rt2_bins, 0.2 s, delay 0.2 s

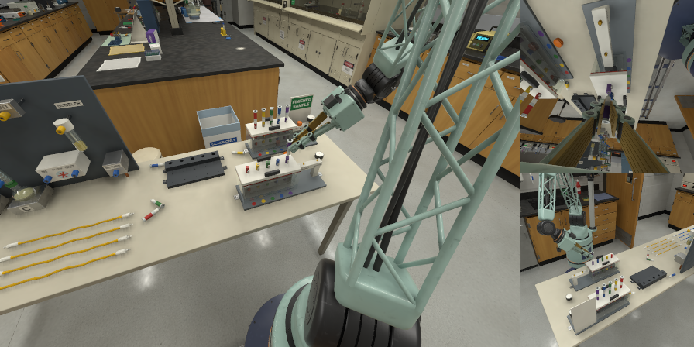R 511 -243 225, 30 64 -71, -91 42 0, 13. Base. Camera 50 170 682, 61 -35 -71, -50 -87 0

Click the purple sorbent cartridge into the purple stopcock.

0 128 128 125 128 128 128 255 128 128 128
